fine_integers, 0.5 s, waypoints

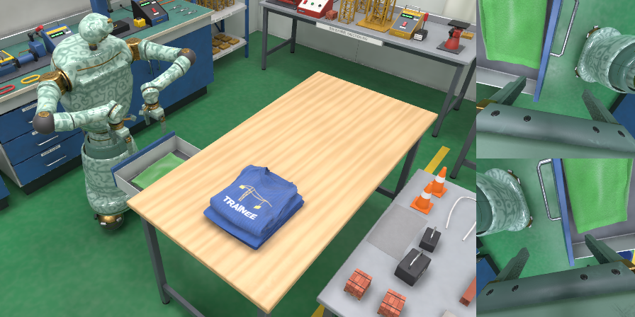R 428 -153 824, 1 0 -100, 100 1 1, 110. L 427 61 824, 0 0 -100, -100 -2 0, 110. Base. Camera 1834 -959 2033, -49 58 -65, 77 64 -1
42773,-15267,82403,22079,22279,83,11000,42738,6065,82403,22372,-22017,47,11000,0,0,0

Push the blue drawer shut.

42810,-15264,82366,22082,22283,76,11000,42278,5246,81990,22622,-22507,862,4362,-14,3,1
